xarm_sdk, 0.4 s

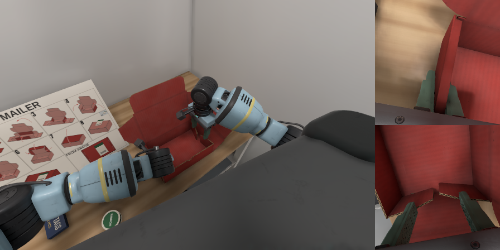R 475 -243 82, 1 1 -100, 98 21 1, 63. L 449 -24 22, 48 9 -87, 18 -98 0, 9. Base. Head -25 52. Camera 143 -31 614, 56 -26 -79, -42 -91 0
right.set_servo_cartesian([474.8, -243.3, 81.6, 179.5, -0.2, 102.3])
right.set_gripper_position(491)
left.set_servo_cartesian([448.5, -24.4, 22.2, -180.0, -29.5, 10.4])
left.set_gripper_position(72)
base.move(0.0, 0.0, 0.0)
head.move(-25.1, 51.9)

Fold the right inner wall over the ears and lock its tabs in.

right.set_servo_cartesian([476.0, -262.0, 118.0, 178.0, -2.7, 90.0])
right.set_gripper_position(188)
left.set_servo_cartesian([450.6, -24.4, 16.2, -179.9, -30.3, 11.1])
left.set_gripper_position(58)
head.move(-25.0, 51.9)
